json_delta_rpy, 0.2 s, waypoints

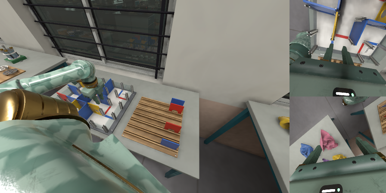R 403 -412 461, 0 0 -100, 0 100 0, 110. L 245 504 142, 0 0 -100, 94 34 0, 28. Base. Head 41 48. Camera 130 52 592, 51 44 -74, 65 -76 0

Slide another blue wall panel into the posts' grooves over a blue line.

{"right": {"position": {"x": 0.4, "y": -0.2, "z": -0.3}}, "left": {"position": {"x": 37.8, "y": -36.6, "z": 0.7}, "rotation": {"roll": -0.2, "pitch": -0.1, "yaw": 0.0}}}
